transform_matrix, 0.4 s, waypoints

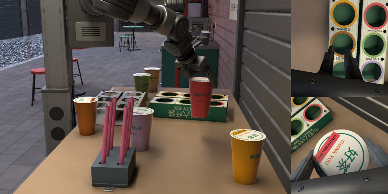R 450 -348 215, 51 45 -73, 65 -76 -1, 93. L 493 67 218, 32 -18 -93, -49 -87 0, 20. Base. Camera 144 -1583 469, 8 97 -24, 100 -8 0
right matrix: 0.560 0.649 0.515 0.450 0.473 -0.761 0.445 -0.348 0.681 -0.006 -0.733 0.215; gripper: 0.093
left matrix: 0.807 -0.493 0.324 0.493 -0.458 -0.870 -0.184 0.067 0.372 0.000 -0.928 0.218; gripper: 0.020
base: 0.000 0.000 0.000

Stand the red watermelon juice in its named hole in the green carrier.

right matrix: 0.554 0.650 0.520 0.515 0.474 -0.760 0.445 -0.210 0.685 0.000 -0.729 0.229; gripper: 0.090
left matrix: 0.807 -0.494 0.324 0.493 -0.458 -0.870 -0.185 0.067 0.373 0.001 -0.928 0.218
